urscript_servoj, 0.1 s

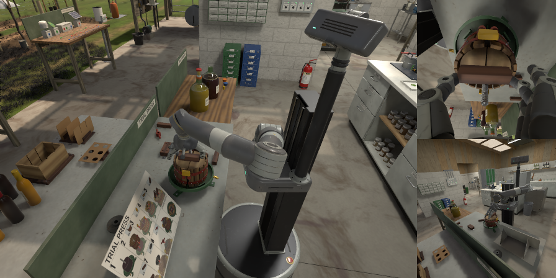R joints -79 66 -99 126 25 84 -59, 443 -27 1001, -5 -34 -94, 99 -16 1, 105, tips 0 -69 176, 30 95 176, 0 59 178, -30 103 174. Torso joints 744. Base. Camera 370 878 1790, -2 -79 -61, -100 2 1
servoj([-1.3708, 1.1574, -1.7347, 2.2053, 0.4392, 1.4605, -1.0348])
rq_move(80)
set_thumb([0.000, -0.069, 0.176])
set_index([0.030, 0.095, 0.176])
set_middle([0.000, 0.059, 0.178])
set_ring([-0.030, 0.103, 0.174])
set_torso([0.744])
set_base([0.000, 0.000, 0.0000])

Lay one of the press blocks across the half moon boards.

servoj([-1.3606, 1.1567, -1.7214, 2.2060, 0.4492, 1.4576, -1.0351])
rq_move(104)
set_thumb([0.000, -0.058, 0.177])
set_index([0.030, 0.094, 0.176])
set_middle([0.000, 0.043, 0.178])
set_ring([-0.030, 0.108, 0.170])
set_base([0.000, 0.000, 0.0001])
